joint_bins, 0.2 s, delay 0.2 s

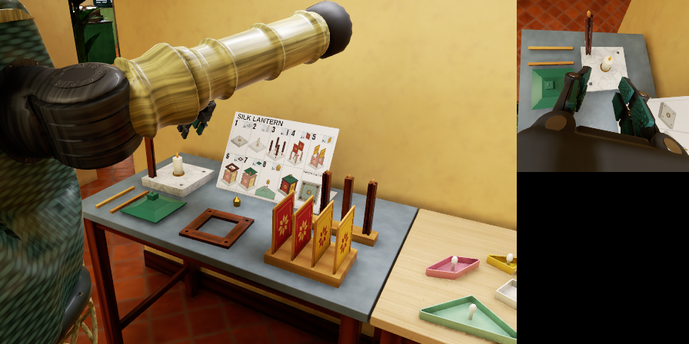R joints 105 41 58 100 93 30 7, 853 -95 261, 39 46 -80, 77 -64 0, 49. Torso joints 775. Base. Camera -474 -565 718, 90 16 -41, 17 -98 0

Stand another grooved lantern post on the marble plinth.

134 144 121 139 111 130 149 110 128 128 128 128
